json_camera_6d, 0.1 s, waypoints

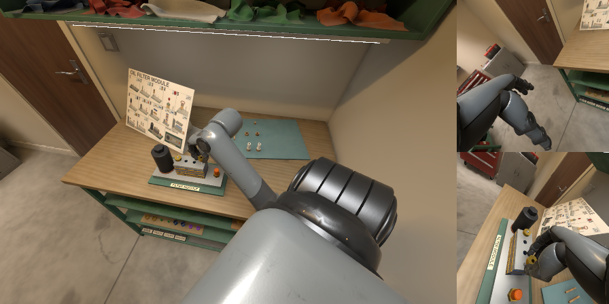R -102 20 634, -1 67 74, -82 -43 38, 18, tips 17 30 124, 25 63 125, 6 65 124, -13 42 59. L -548 212 306, 0 67 74, 74 50 -45, 96, tips 17 13 122, 29 -106 123, 6 -107 125, -18 -107 121. Base. Head -48 48. Camera 624, 0 -67 -74
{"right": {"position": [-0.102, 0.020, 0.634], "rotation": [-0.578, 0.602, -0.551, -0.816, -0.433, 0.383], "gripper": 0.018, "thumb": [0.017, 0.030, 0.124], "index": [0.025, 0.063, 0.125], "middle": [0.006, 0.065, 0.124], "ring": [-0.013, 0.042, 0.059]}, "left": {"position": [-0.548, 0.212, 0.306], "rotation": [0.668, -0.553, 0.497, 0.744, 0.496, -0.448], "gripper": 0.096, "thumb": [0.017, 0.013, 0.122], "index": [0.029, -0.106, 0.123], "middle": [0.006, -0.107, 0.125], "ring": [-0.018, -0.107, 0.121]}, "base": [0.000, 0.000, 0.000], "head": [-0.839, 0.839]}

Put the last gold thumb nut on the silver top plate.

{"right": {"position": [-0.103, 0.023, 0.637], "rotation": [-0.576, 0.604, -0.551, -0.817, -0.427, 0.387], "gripper": 0.002, "thumb": [0.018, 0.038, 0.122], "index": [0.025, 0.060, 0.124], "middle": [0.006, 0.061, 0.123], "ring": [-0.014, 0.042, 0.059]}, "left": {"position": [-0.548, 0.212, 0.307], "rotation": [0.668, -0.553, 0.497, 0.744, 0.496, -0.448], "gripper": 0.096, "thumb": [0.017, 0.013, 0.122], "index": [0.029, -0.106, 0.123], "middle": [0.006, -0.107, 0.125], "ring": [-0.018, -0.107, 0.121]}, "base": [0.000, 0.000, -0.001], "head": [-0.832, 0.839]}
